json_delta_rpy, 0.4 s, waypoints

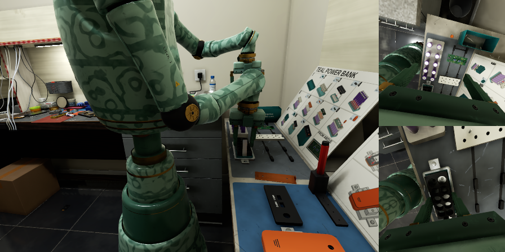R 341 1 36, -6 4 -100, 99 -13 -7, 46. L 408 244 180, 1 0 -100, 99 -13 1, 110. Base. Camera 173 -648 338, -3 94 -33, 100 1 -6

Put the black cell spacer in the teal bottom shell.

{"right": {"position": {"x": 0.0, "y": -2.0, "z": -4.0}, "rotation": {"roll": -1.5, "pitch": -2.5, "yaw": 0.0}, "grip": 0.34}, "left": {"position": {"x": 0.9, "y": 0.5, "z": 0.7}, "rotation": {"roll": 0.1, "pitch": -0.3, "yaw": 0.5}}, "base": {"forward": -0.6, "left": -0.1, "turn_left": 0.0}}
